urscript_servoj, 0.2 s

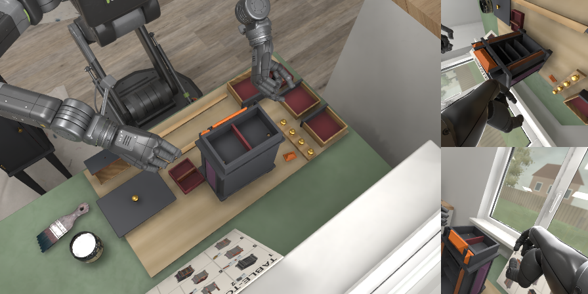R joints 109 58 -101 94 101 -19 15, 620 -189 1087, 35 50 -79, 80 29 53, 8, tips 17 29 106, 19 60 107, 6 44 68, -10 41 60, -20 38 55. L joints 125 36 -125 106 50 -40 -6, 612 155 1027, 78 41 -47, -28 91 31, 16, tips 15 -25 124, 15 -68 126, 6 -44 74, -10 -40 66, -21 -39 60. Torso joints 255. Base. Camera 967 -325 1887, -34 26 -90, 59 81 1
servoj([1.8996, 1.0067, -1.7649, 1.6483, 1.7544, -0.3299, 0.2646]) # right
rq_move(234) # right
set_thumb([0.017, 0.029, 0.106]) # right
set_index([0.019, 0.060, 0.107]) # right
set_middle([0.006, 0.044, 0.068]) # right
set_ring([-0.010, 0.041, 0.060]) # right
set_little([-0.020, 0.038, 0.055]) # right
servoj([2.1891, 0.6324, -2.1849, 1.8538, 0.8804, -0.7011, -0.1134]) # left
rq_move(213) # left
set_thumb([0.015, -0.025, 0.124]) # left
set_index([0.015, -0.068, 0.126]) # left
set_middle([0.006, -0.044, 0.074]) # left
set_ring([-0.010, -0.040, 0.066]) # left
set_little([-0.021, -0.039, 0.060]) # left
set_torso([0.255])
set_base([0.000, 0.000, 0.0000])

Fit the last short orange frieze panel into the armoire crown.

rq_move(235) # right
set_thumb([0.017, 0.030, 0.106]) # right
set_index([0.019, 0.059, 0.107]) # right
set_little([-0.020, 0.039, 0.055]) # right
servoj([2.0553, 0.6645, -2.1173, 1.6471, 1.3064, -0.5249, -0.5358]) # left
rq_move(248) # left
set_thumb([0.015, -0.035, 0.124]) # left
set_index([0.015, -0.060, 0.125]) # left
set_little([-0.021, -0.039, 0.059]) # left
